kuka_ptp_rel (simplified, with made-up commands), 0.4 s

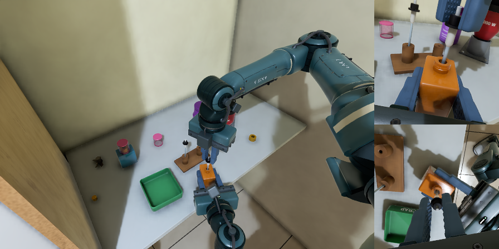R joints 67 91 -74 132 -93 84 -23, 303 -356 121, 0 2 -100, -90 44 1, 16. L joints 46 -15 -103 72 -42 -24 -86, 306 -356 38, 31 -94 -17, -95 -31 -2, 37. Torso joints 324. Base. Camera 303 14 573, 12 -73 -67, -99 -15 -1

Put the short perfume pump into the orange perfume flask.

R: PTP_REL {A1 -3.46, A2 -0.97, A3 -2.71, A4 -0.87, A5 -4.28, A6 -4.48, A7 0.52}
R: GRIP(0.0)
L: GRIP(26.9)
